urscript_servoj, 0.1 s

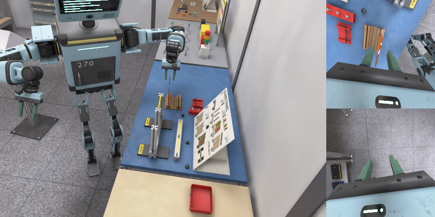R joints 95 75 -73 135 -118 102 75, 407 -386 229, 33 -34 -88, -36 -91 21, 48. L joints 129 98 -102 134 93 -97 11, 293 426 225, 1 0 -100, -44 -90 0, 38. Torso joints 465. Base. Camera 1479 -177 1043, -70 34 -63, 39 92 6
servoj([1.6564, 1.3007, -1.2676, 2.3509, -2.0545, 1.7751, 1.3004]) # right
rq_move(145) # right
servoj([2.2486, 1.7038, -1.7817, 2.3400, 1.6300, -1.6890, 0.1882]) # left
rq_move(168) # left
set_torso([0.465])
set_base([0.000, 0.000, 0.0000])

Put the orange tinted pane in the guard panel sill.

servoj([1.6586, 1.2996, -1.2663, 2.3496, -2.0534, 1.7775, 1.2995]) # right
servoj([2.3019, 1.7970, -1.8131, 2.3622, 1.6156, -1.7358, 0.1241]) # left
set_base([0.000, 0.000, 0.0001])
